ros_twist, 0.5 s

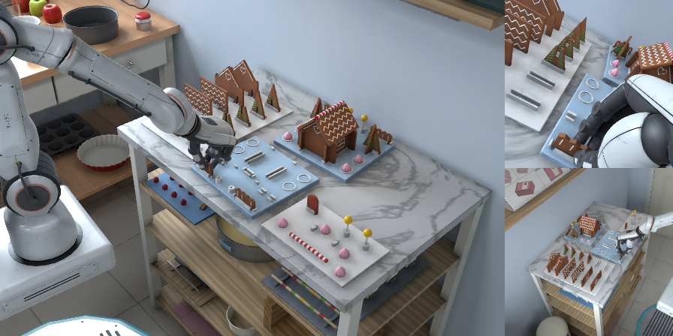R 513 -7 55, 1 16 -99, 100 7 3, 2, tips 22 55 176, 34 78 178, 9 78 178, -14 61 79, -31 59 72. Base. Camera -168 -1126 1031, 48 64 -61, 81 -59 1

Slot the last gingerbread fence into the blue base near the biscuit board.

twist: {linear: {x: -0.001, y: 0.000, z: -0.021}, angular: {x: 0.00, y: 0.00, z: 0.00}}
gripper: {position: 0.000}
thumb: {thumb_x: 0.000, thumb_y: 0.000, thumb_z: 0.000}
index: {index_x: 0.000, index_y: 0.000, index_z: 0.000}
middle: {middle_x: 0.000, middle_y: 0.000, middle_z: 0.000}
ring: {ring_x: 0.000, ring_y: 0.000, ring_z: 0.000}
little: {little_x: 0.000, little_y: 0.000, little_z: 0.000}
cmd_vel: {linear: {x: 0.000, y: 0.000}, angular: {z: 0.000}}
